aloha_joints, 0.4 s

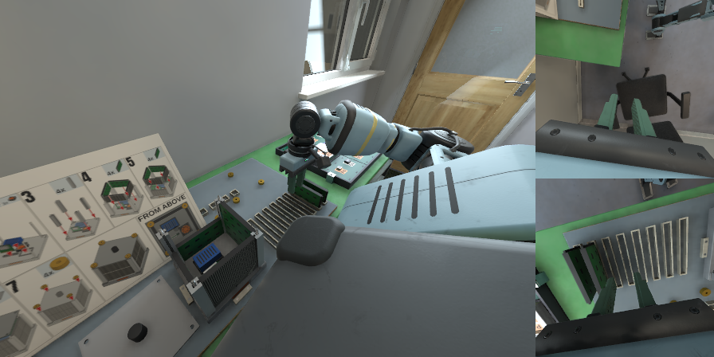R joints -15 82 55 125 91 -101 39, 347 -466 917, 0 0 -100, 18 98 0, 31. L joints 150 79 -84 122 116 -116 126, 346 381 1083, 0 0 -100, -97 25 0, 26. Torso joints 364. Base. Head -55 38. Camera 178 -71 1278, 45 -65 -62, -82 -57 0
[2.617, 1.371, -1.458, 2.137, 2.026, -2.021, 2.195, 0.23, -0.268, 1.427, 0.963, 2.180, 1.583, -1.758, 0.679, 0.28, 0.364, 0.000, 0.000, 0.000, -0.966, 0.666]

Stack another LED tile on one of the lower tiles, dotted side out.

[2.616, 1.371, -1.458, 2.137, 2.026, -2.022, 2.195, 0.23, -0.346, 1.314, 1.027, 2.071, 1.490, -1.773, 0.462, 0.29, 0.364, 0.000, 0.000, 0.000, -0.965, 0.666]
